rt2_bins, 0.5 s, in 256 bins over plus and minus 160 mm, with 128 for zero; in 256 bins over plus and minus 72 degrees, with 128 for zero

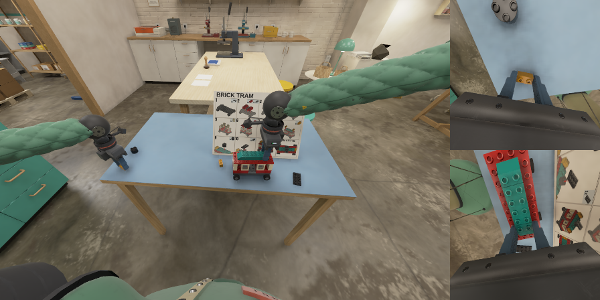R 582 -102 115, 0 1 -100, 99 10 0, 30. L 536 522 22, 0 -1 -100, -36 -93 1, 33. Base. Head 6 43. Camera 141 12 541, 72 8 -69, 11 -99 0

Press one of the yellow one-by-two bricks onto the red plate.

0 128 129 134 128 128 128 161 128 128 134 128 128 128 208 128 128 128 128 128
